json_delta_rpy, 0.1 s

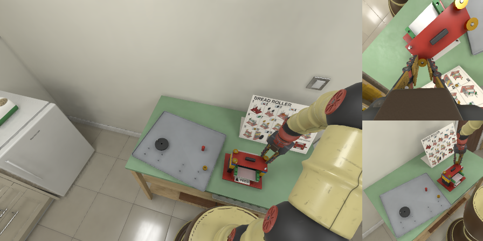R 409 -287 172, 0 -1 -100, 83 55 0, 25. Base. Camera 52 184 974, 62 -4 -79, -6 -100 0

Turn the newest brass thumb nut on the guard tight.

{"arm": {"position": {"x": 0.0, "y": 0.4, "z": 0.1}, "rotation": {"roll": 0.0, "pitch": 0.0, "yaw": -8.5}, "grip": 0.00}}
